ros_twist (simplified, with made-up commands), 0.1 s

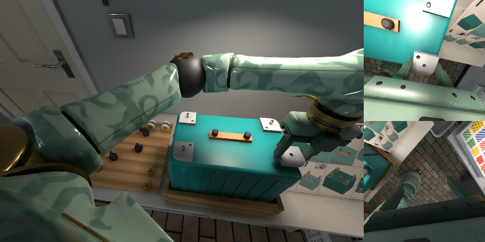R 415 -391 500, 0 0 -100, 0 -100 0, 110. L 474 -45 302, 0 0 -100, 51 -86 0, 55. Base. Head 38 45. Camera 143 50 624, 56 43 -71, 61 -79 0

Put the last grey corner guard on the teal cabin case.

right_twist: {linear: {x: 0.000, y: 0.000, z: 0.000}, angular: {x: 0.00, y: 0.00, z: 0.00}}
right_gripper: {position: 0.110}
left_twist: {linear: {x: -0.006, y: 0.001, z: -0.076}, angular: {x: 0.00, y: 0.00, z: 0.00}}
left_gripper: {position: 0.045}
cmd_vel: {linear: {x: 0.000, y: 0.000}, angular: {z: 0.00}}
head: {pan: 0.00, tilt: 0.00}
